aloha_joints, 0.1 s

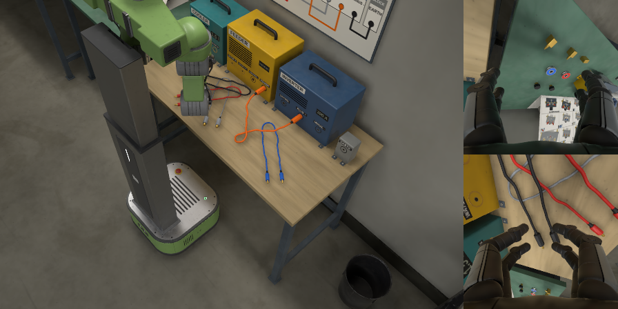R joints -49 -19 57 76 137 120 -1, 378 124 952, 21 17 -96, -96 -13 -23, 37, tips 19 -27 146, 18 27 146, -18 27 146, -18 -27 146. L joints 55 -40 79 66 152 93 33, 339 564 969, 27 39 -88, -47 85 23, 126, tips 18 74 147, 18 -74 147, -18 -74 147, -18 74 147. Torso joints 793. Base. Camera -579 -1094 2337, 41 43 -81, 74 -68 1
[0.953, -0.699, 1.386, 1.161, 2.652, 1.622, 0.585, 1.00, 0.018, 0.074, 0.147, 0.018, -0.074, 0.147, -0.018, -0.074, 0.147, -0.018, 0.074, 0.147, -0.848, -0.338, 0.989, 1.320, 2.383, 2.097, -0.026, 0.30, 0.019, -0.027, 0.146, 0.018, 0.027, 0.146, -0.018, 0.027, 0.146, -0.018, -0.027, 0.146, 0.793, 0.000, 0.000, 0.000]

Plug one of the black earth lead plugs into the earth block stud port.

[0.953, -0.699, 1.386, 1.160, 2.653, 1.622, 0.584, 1.00, 0.018, 0.074, 0.147, 0.018, -0.074, 0.147, -0.018, -0.074, 0.147, -0.018, 0.074, 0.147, -0.907, -0.155, 1.004, 1.051, 2.317, 2.228, -0.256, 0.29, 0.019, -0.026, 0.146, 0.018, 0.027, 0.146, -0.018, 0.027, 0.146, -0.018, -0.027, 0.146, 0.793, 0.000, 0.000, 0.000]
